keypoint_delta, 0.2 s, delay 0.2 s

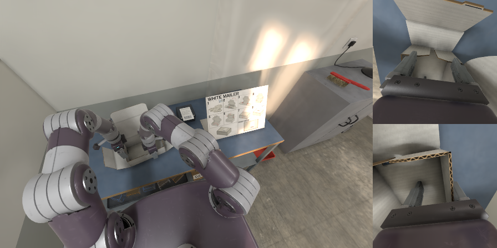R -205 820 398, 1 100 -2, 43 -2 -90, 60. L -366 747 380, 0 100 0, -44 0 90, 86. Base. Head -18 53. Camera 835, 0 80 60, 100 0 0

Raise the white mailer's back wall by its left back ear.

R499511502502502498506497490 L506513496501501498502499498 B500500500
